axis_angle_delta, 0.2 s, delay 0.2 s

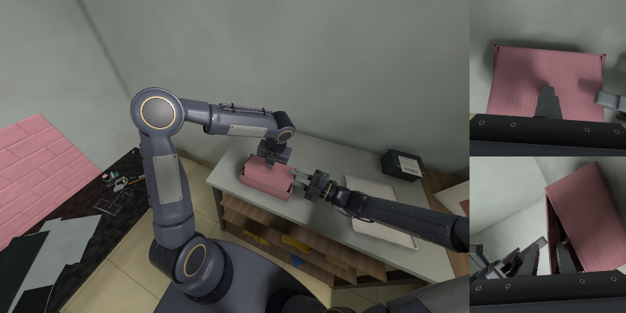R 462 -11 106, 19 97 -12, -38 -4 -92, 28. L 466 75 120, 17 0 -99, 0 -100 0, 0. Base. Camera 44 34 619, 60 29 -75, 43 -90 0

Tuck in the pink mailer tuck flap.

right position: 0.3 -5.9 0.3; rotation: -0.90 -0.30 -0.31 11.6; gripper: 2.8
left position: -0.1 0.0 -0.1; rotation: 0.55 0.83 0.06 0.2
base: 0.0 0.0 0.0
